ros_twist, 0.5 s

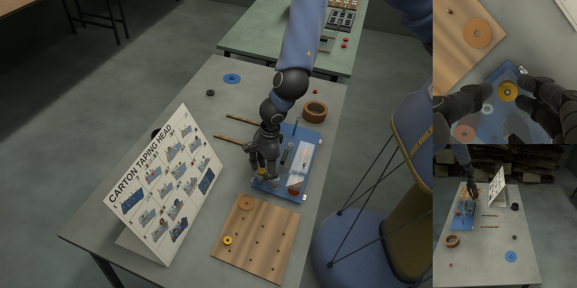R 654 104 99, 0 0 -100, 42 -91 0, 30, tips 0 -27 176, 15 25 178, -15 26 178. Base. Camera 760 756 903, 5 -69 -73, -100 -8 0

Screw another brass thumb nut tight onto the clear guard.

twist: {linear: {x: -0.005, y: -0.005, z: 0.000}, angular: {x: 0.00, y: 0.00, z: 1.83}}
gripper: {position: 0.030}
thumb: {thumb_x: 0.000, thumb_y: 0.000, thumb_z: 0.000}
index: {index_x: 0.000, index_y: 0.000, index_z: 0.000}
middle: {middle_x: 0.000, middle_y: 0.000, middle_z: 0.000}
cmd_vel: {linear: {x: 0.000, y: 0.000}, angular: {z: 0.000}}
